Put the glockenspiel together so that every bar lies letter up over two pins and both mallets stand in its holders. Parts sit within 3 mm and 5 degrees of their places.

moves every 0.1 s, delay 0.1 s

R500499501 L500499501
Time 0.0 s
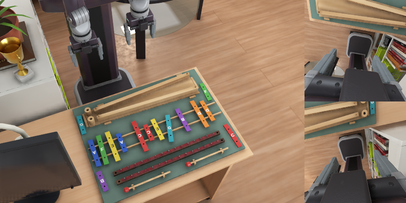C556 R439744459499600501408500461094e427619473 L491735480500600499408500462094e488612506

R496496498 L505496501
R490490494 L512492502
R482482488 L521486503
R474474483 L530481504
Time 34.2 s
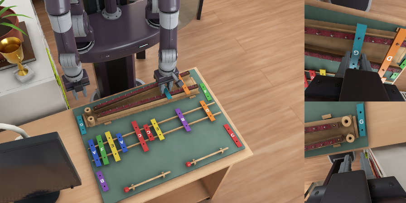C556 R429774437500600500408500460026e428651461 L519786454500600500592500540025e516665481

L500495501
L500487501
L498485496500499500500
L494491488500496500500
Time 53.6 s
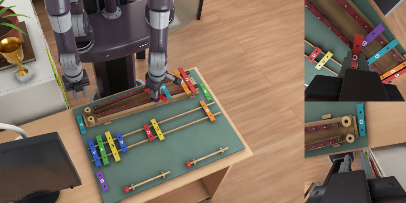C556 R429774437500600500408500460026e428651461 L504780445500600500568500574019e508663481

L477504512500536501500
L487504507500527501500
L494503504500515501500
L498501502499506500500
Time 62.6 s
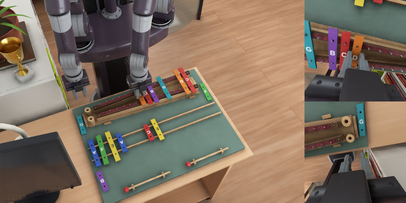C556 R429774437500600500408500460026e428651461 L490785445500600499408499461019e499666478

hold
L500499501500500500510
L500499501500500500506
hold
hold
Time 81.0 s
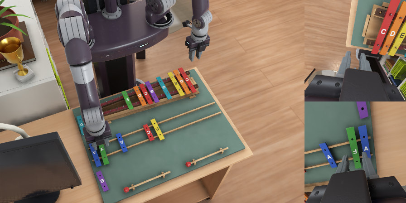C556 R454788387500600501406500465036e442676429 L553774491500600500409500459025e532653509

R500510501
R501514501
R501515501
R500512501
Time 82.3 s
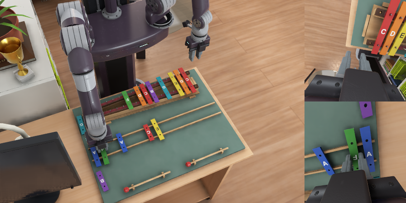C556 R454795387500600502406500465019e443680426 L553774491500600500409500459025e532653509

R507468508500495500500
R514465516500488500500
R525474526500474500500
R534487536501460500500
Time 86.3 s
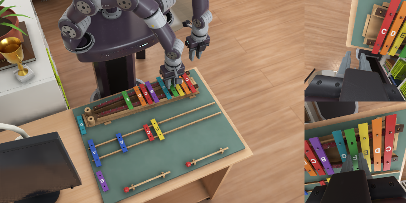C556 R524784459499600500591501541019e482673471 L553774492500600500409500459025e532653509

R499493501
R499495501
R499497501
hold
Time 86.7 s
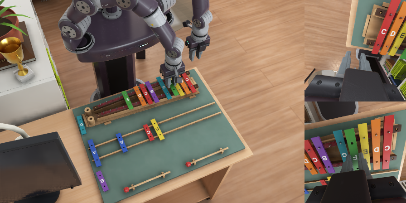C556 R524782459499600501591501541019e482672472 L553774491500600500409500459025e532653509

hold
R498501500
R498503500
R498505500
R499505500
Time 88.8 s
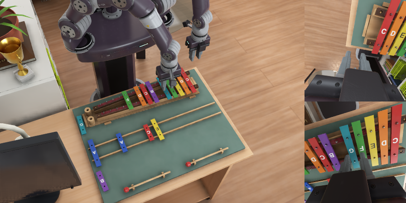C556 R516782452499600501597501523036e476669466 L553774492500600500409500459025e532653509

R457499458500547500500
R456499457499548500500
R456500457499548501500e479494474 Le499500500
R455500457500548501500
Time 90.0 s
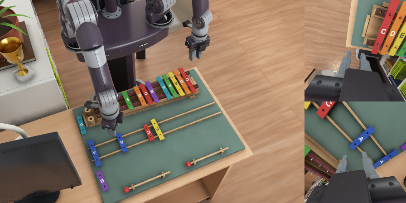C556 R459782394501600502459502409036e444670434 L553774491500600500409500459025e532653509

R463506465499548501500
R472510474499544501500
R484512484500536501500
R493510493499524501500
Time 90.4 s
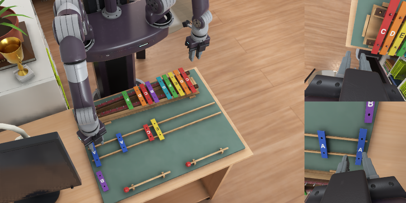C556 R448786383501600502416502446036e438676426 L553774491500600500409500459025e532653509

R498505498499511501500
hold
hold
hold
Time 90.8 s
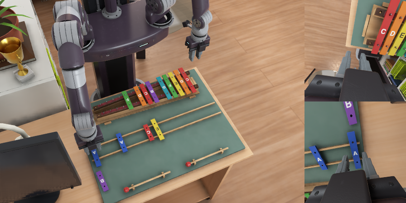C556 R447788382500600501408500460036e438677426 L553774491500600500409500459025e532653509

hold
R500499501
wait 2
R500508501500500499493
R500516502
R500518501
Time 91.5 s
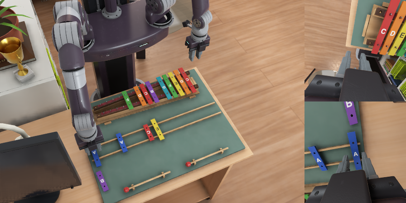C556 R447791383501600502408501460029e438679424 L553774491500600500409500459025e532653509

R500514500
R500508501
R500502501499500500471
hold
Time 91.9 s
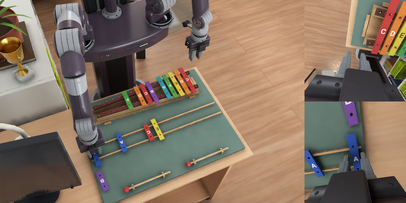C556 R447796382501600501408501460019e438682423 L553774491500600500409500459025e532653509

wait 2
R499498501
R499490501
R500480502
R505469507
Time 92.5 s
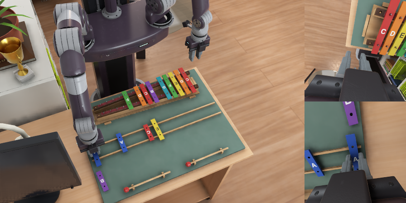C556 R447793382501600501408501460019e438679425 L553774491500600500409500459025e532653509

R512464515
R524473528
R535486540
R540495546
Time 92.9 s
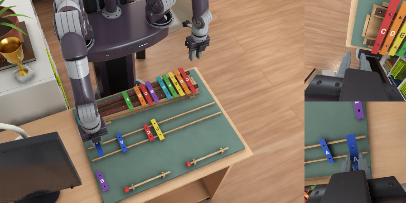C556 R454781391500600500408500460019e443669435 L553774491500600500409500459025e532653509

R541498547501500500500
R541500547
R540500547
R540500547
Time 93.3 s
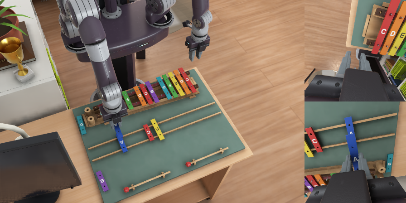C556 R474781413499600500408499460019e454665445 L553774491500600500409500459025e532653509

R541499547
R541499547
R540499548
R540500548
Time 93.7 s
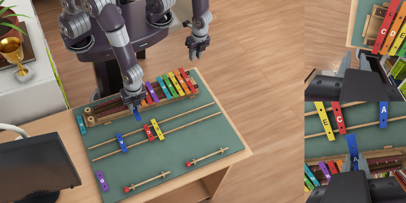C556 R489781430499600500408499460019e464663456 L553774491500600500409500459025e532653509

R540500547
R536501543
R531502537
R522503527
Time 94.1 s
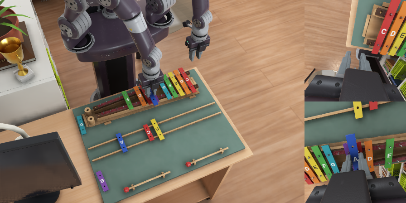C556 R505781449499600500409499460019e473665467 L553774492500600500409500459025e532653509

R513505516
R506503507
hold
hold
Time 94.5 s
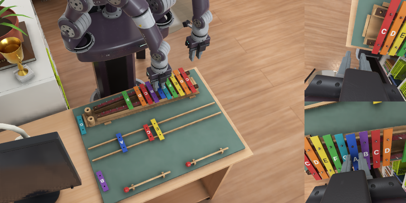C556 R510783455499600500409499460019e475667469 L553774491500600500409500459025e532653509

R499500501
hold
R499501500
R499502500
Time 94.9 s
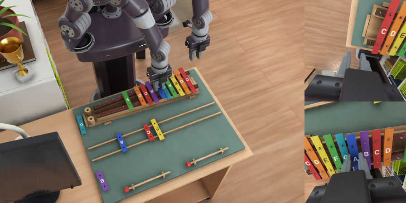C556 R510783455499600500409500460019e475667469 L553774492500600500409500459025e532653509

R499503500
R499504500
R499505500
R499505501
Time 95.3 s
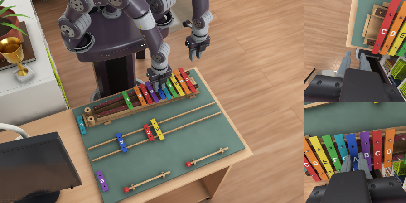C556 R510785455499600501409499460019e477668468 L553774491500600500409500459025e532653509

hold
hold
hold
R499499500500500500510
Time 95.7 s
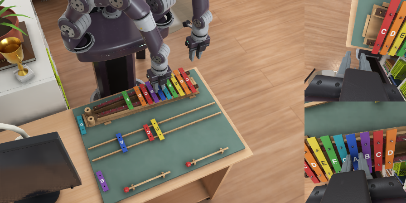C556 R510786455499600500409500460019e477669468 L553774491500600500409500459025e532653509

R499499500500500500506
hold
hold
R499495500
R499487500
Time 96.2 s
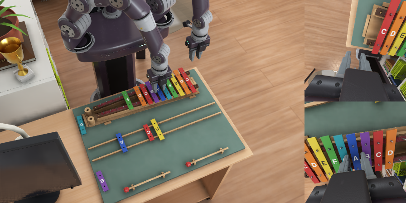C556 R510786455499600500409499460029e477668468 L553774491500600500409500459025e532653509

R499486494
R499492482
R498498466501500500511
R498500452
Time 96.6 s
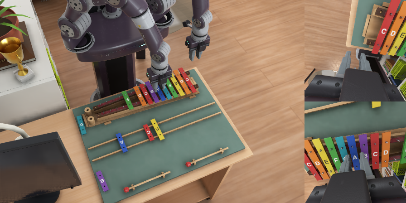C556 R510782450499600501409500460027e474667464 L553774492500600500409500459025e532653509

R498500443
R498500440499500500500
R497502441
R498506446
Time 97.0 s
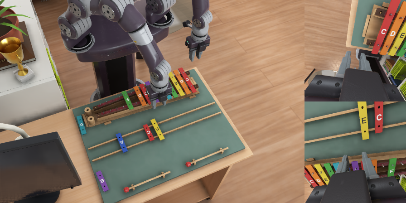C556 R510782426499600502409500460036e473673450 L553774491500600500409500459025e532653509

R498510459
R498514475
R499511488
hold
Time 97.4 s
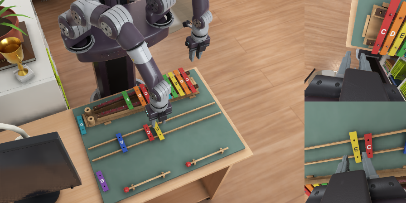C556 R510787410499600502409500460036e474681443 L553774491500600500409500459025e532653509

hold
hold
R499509500499500500493
R499518500
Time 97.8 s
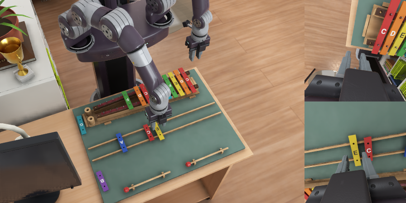C556 R510789410499600501409500460028e474682443 L553774492500600500409500459025e532653509

R500518501
R500514501
R499508501
R498503501500500499471
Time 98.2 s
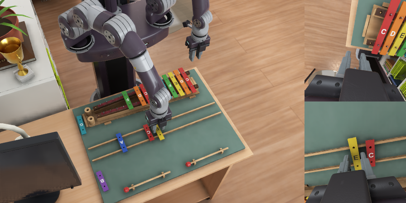C556 R510795410499600501409500460029e476686441 L553774491500600500409500459025e532653509

hold
hold
hold
R500497500
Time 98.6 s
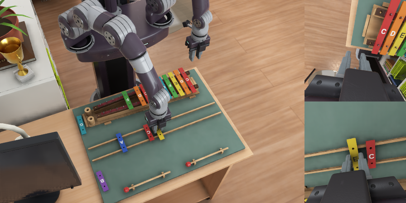C556 R510796410500600501409500460019e476686441 L553774491500600500409500459025e532653509

R500490500
R498481501
R495470506
R490464512
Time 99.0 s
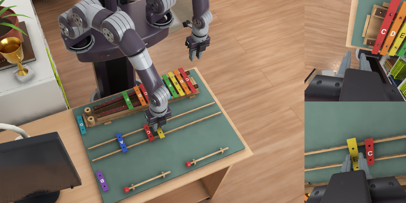C556 R509788411500600501409501460019e474680443 L553774491500600500409500459025e532653509

R479472527
R468486541
R463495547
R463498547501500501500
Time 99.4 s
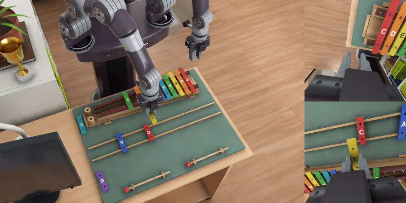C556 R498781426501600500409501460019e466667453 L553774492500600500409500459025e532653509

R466501544
R470503539
R478504528
R486505518
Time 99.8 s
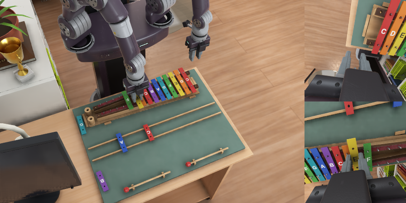C556 R485782442500600500409500459019e461661460 L553774492500600500409500459025e532653509

R493503509
R497501503
hold
hold
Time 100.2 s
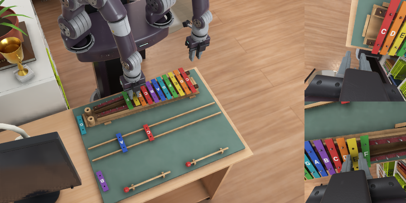C556 R484783444500600501409500460019e461661461 L553774491500600500409500459025e532653509

R500500500
R500502500
R499503500
R499504500
R500505500
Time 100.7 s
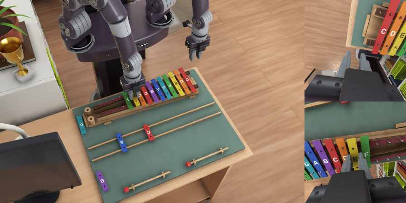C556 R484784444499600501409500460019e462663460 L553774491500600500409500459025e532653509

R500505501
R499503501
hold
hold
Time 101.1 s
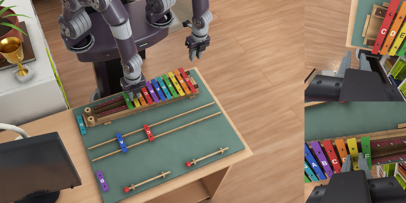C556 R484786444500600501409500460019e463664459 L553774491500600500409500459025e532653509

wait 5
R499500500500500500510
R499500500500500500506
hold
R498500500
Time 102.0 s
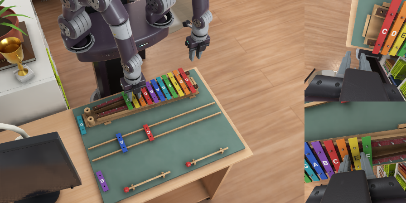C556 R484786444500600501409500460025e463664459 L553774492500600500409500459025e532653509

R498495500
R499487500
R494486497
R485492490
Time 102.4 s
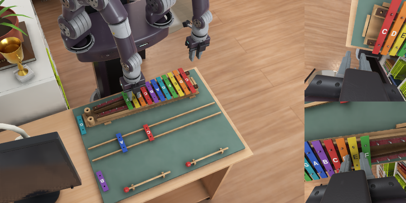C556 R483782443500600501409500460025e460661461 L553774491500600500409500459025e532653509

R474498482500500501511
R464500475
R456500470499501502500
R452500468
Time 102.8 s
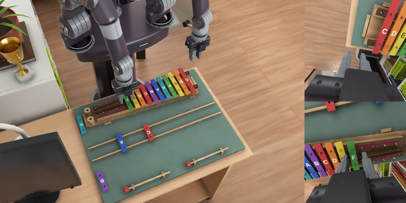C556 R471782435499600501408500460036e452660454 L553774491500600500409500459025e532653509

R451500467499501502500
R451500466
R451500466498501502500
R450501466498501503500
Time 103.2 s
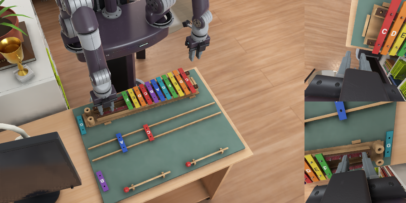C556 R451782421499600501408499461036e440661446 L553774491500600500409500459025e532653509

R454505469
R461511473
R472515481498501503500
R486516491
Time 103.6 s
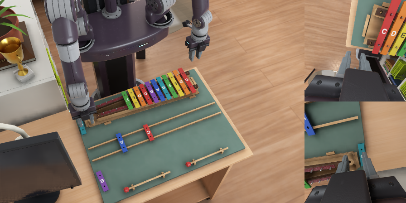C556 R432786408496600500408497462036e431666438 L553774491500600500409500459025e532653509

R496512497
R499506500
hold
hold
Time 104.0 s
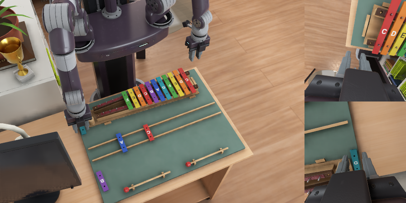C556 R431790407495600499408495462036e431669435 L553774491500600500409500459025e532653509

hold
R501508501500500500492
R502516502
R501518502
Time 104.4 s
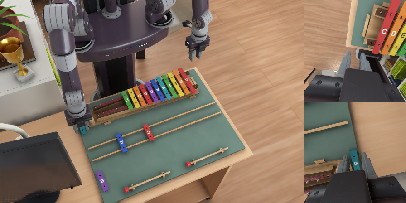C556 R432794407495600499408495462028e432671434 L553774491500600500409500459025e532653509

R500515501
R500508501
R500502501499501500472
hold
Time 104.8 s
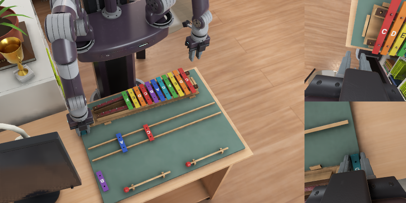C556 R432798407495600499407495462019e432675432 L553774491500600500409500459025e532653509

R499499500500500500500
hold
R500498501
R500489501
